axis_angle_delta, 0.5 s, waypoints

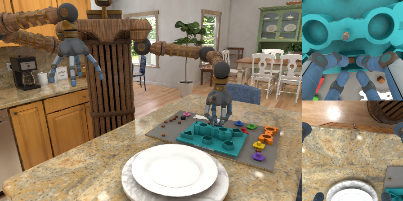R 570 -145 352, 0 0 -100, 0 100 0, 195, tips 0 -110 179, 109 0 179, 0 109 179, -109 0 179. L 641 552 79, 0 0 -100, -10 -100 0, 27, tips 0 23 179, 23 0 179, 0 -23 179, -23 0 179. Base. Camera 1590 7 543, -93 18 -31, 20 98 -3

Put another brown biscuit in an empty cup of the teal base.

right position: -0.1 -0.1 0.0
left position: -4.9 0.3 2.1; rotation: 0.00 -0.01 -1.00 17.5; gripper: 1.8; thumb: 0.0 -0.5 -0.2; index: -0.6 0.0 -0.3; middle: 0.0 0.6 -0.3; ring: 0.7 0.0 -0.3
base: 0.0 0.0 0.0
